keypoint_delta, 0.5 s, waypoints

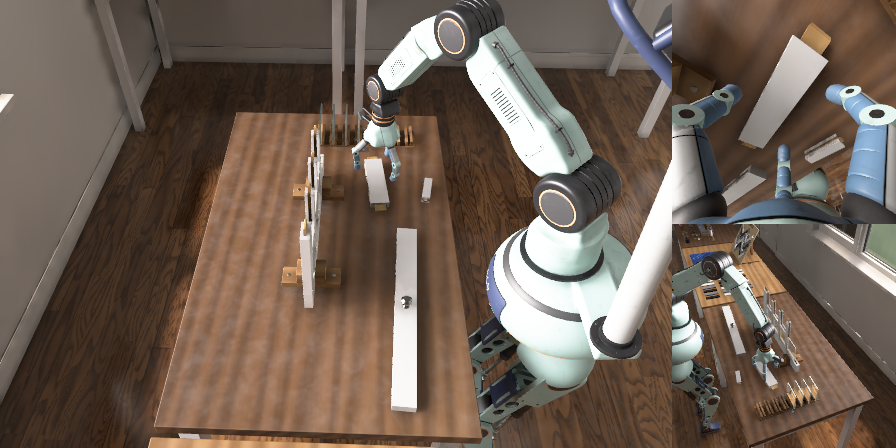R 120 1035 1214, -1 100 0, 100 1 8, 103, tips 0 -60 146, 52 30 147, -51 30 146. Base. Camera 1097, 0 72 69, 100 0 0

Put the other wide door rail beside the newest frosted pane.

R500544499494500503503501500t500500500i500500500m500500500
